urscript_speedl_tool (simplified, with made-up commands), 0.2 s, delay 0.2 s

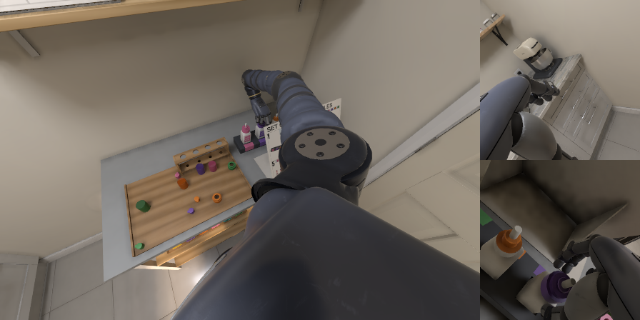R 115 578 640, -1 100 0, 58 0 -82, 51, tips 15 14 124, 24 80 125, 7 80 126, -10 41 63, -21 39 57. L -553 317 -188, -33 94 10, 90 34 -26, 96, tips 15 12 123, 21 -106 124, 4 -106 125, -13 -107 122, -28 -104 102. Base. Head -54 55. Camera 703, 0 82 57, 100 0 0

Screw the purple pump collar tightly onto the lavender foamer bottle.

right: speedl(in_tool([-0.003, -0.004, 0.003, -0.01, 0.00, -1.83]), a=5)
right: rq_move(121)
right: set_thumb([0.000, 0.000, 0.000])
right: set_index([0.000, 0.000, 0.000])
right: set_middle([0.000, 0.000, 0.000])
right: set_ring([0.000, 0.000, 0.000])
right: set_little([0.000, 0.000, 0.000])
left: speedl(in_tool([0.000, 0.000, 0.000, 0.00, 0.00, 0.00]), a=5)
left: rq_move(0)
left: set_thumb([0.000, 0.000, 0.000])
left: set_index([0.000, 0.000, 0.000])
left: set_middle([0.000, 0.000, 0.000])
left: set_ring([0.000, 0.000, 0.000])
left: set_little([0.000, 0.000, 0.000])
set_base([0.000, 0.000, 0.00])
set_head([0.00, 0.00])
